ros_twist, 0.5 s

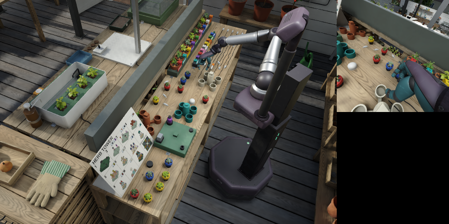R 534 37 150, -22 25 -94, 75 67 0, 23, tips 15 21 124, 15 74 125, 6 44 74, -10 41 66, -21 39 59. Base. Camera -479 1282 1461, 49 -44 -75, -65 -76 3

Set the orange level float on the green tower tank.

twist: {linear: {x: 0.081, y: -0.215, z: -0.075}, angular: {x: 0.11, y: 0.09, z: -0.26}}
gripper: {position: 0.024}
thumb: {thumb_x: 0.000, thumb_y: -0.014, thumb_z: 0.004}
index: {index_x: -0.001, index_y: 0.012, index_z: 0.004}
middle: {middle_x: 0.000, middle_y: 0.000, middle_z: 0.002}
ring: {ring_x: 0.000, ring_y: 0.000, ring_z: 0.003}
little: {little_x: -0.001, little_y: 0.001, little_z: 0.001}
cmd_vel: {linear: {x: 0.000, y: 0.000}, angular: {z: 0.000}}
